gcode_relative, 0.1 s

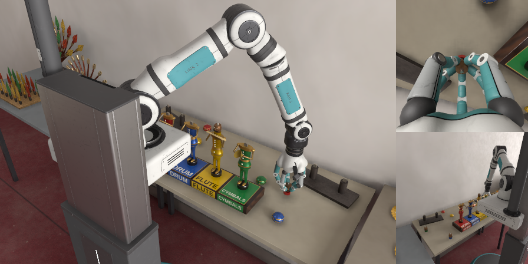R 455 -328 53, 0 0 -100, 39 92 0, 22, tips 0 -19 146, 18 -5 146, 11 15 147, -11 16 147, -18 -6 146. Base. Camera -527 -656 905, 67 51 -53, 60 -80 0

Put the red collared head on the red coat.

G91 G1 X2.9 Y8.3 Z20.4 A0.0 B0.0 C-0.5 S7.3
